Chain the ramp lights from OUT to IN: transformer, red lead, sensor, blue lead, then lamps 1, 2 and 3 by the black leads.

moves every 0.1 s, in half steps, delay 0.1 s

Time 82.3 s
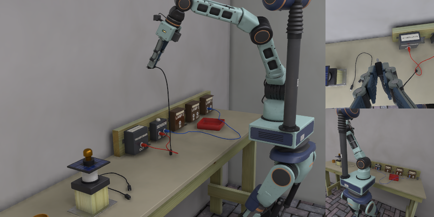C515 R489547638455587521543500590013e600520637

R532448590502508501500
R529454594502508501500
R527458594501508498500
R523462599501508498500
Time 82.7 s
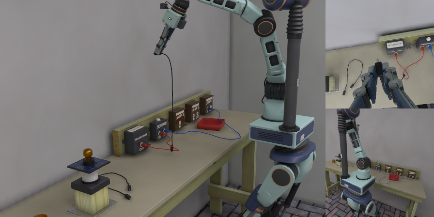C515 R495537658456587524548500588013e605514646

R522464601500506500500e511484534
R523468604500506500500
R521470603500508500500
R518474600501508498500
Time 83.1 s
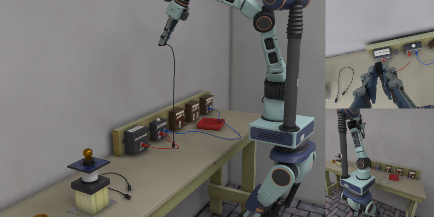C515 R500530680457587525552501585013e607511654

R517476598503506499500
R514484581502504501500
R511488560500504500500
R503494531
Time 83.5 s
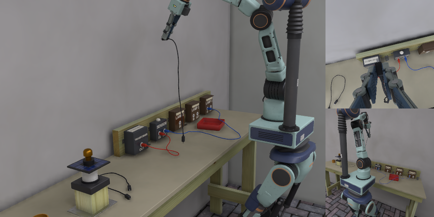C515 R504526697458587527555500584013e607510660

hold
hold
R501498498502500501500
R500500500
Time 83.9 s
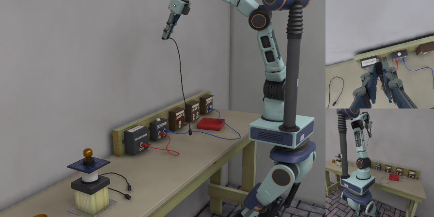C515 R504526699458587528555500583013e606510661

hold
hold
B500498500
B501492500
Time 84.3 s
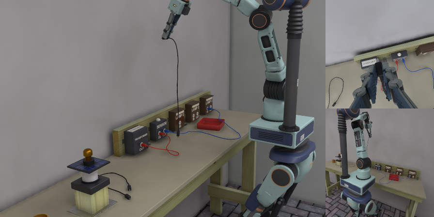C515 R504526699458586528555500583013e606510661

B501484500
B502476500
B503472500
B503469500
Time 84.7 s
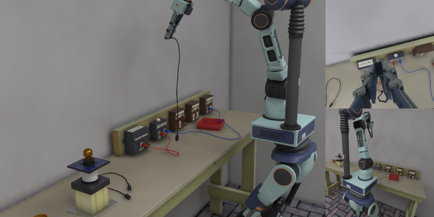C515 R509526707458586528555500583013e611510668

B503469500
B502471500
B502477500
B502483500
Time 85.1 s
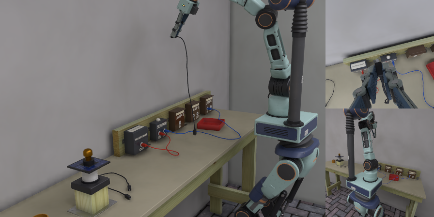C515 R516526718458586528555500583013e618510679

B501490500
hold
hold
hold
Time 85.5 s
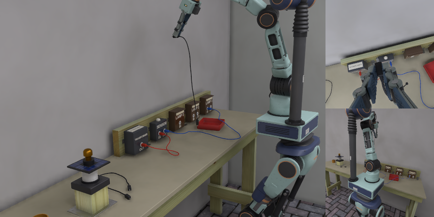C515 R517526720458586528555500583013e620510681

hold
hold
hold
hold
